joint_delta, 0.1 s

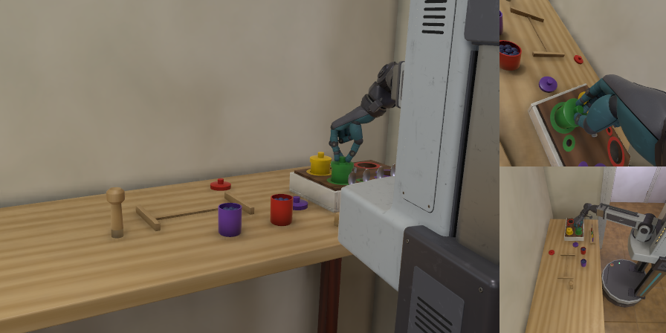R joints 16 87 50 33 -68 -64, 633 -61 124, 1 0 -100, 76 65 0, 9, tips 15 36 122, 24 63 123, 6 58 123, -8 29 66, -17 30 59. Torso joints 713. Base. Camera -598 592 464, 92 -30 -26, -31 -95 2

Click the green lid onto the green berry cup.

R500492498503507493491t500507497i499495499m500498499r499500499l501500501 B500500500
